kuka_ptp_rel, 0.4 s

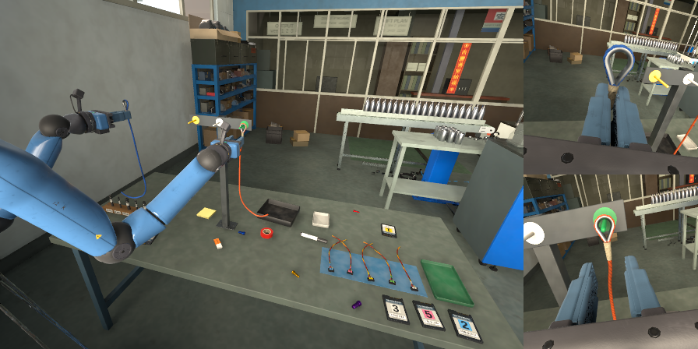R joints 11 20 99 43 -38 143, 743 -252 512, 97 24 -1, 24 -97 0, 32. L joints -23 3 142 -26 -58 -165, 552 110 595, 100 -1 0, -1 -100 0, 9. Torso joints 803. Base. Camera 4 -779 802, 79 44 -43, 50 -87 3

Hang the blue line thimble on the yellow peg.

R: PTP_REL {A1 2.57, A2 -4.63, A3 9.35, A4 -0.51, A5 -4.94, A6 2.51}
L: PTP_REL {A1 0.00, A2 0.04, A3 -0.08, A4 0.00, A5 0.01, A6 0.01}
L: GRIP(0.0)
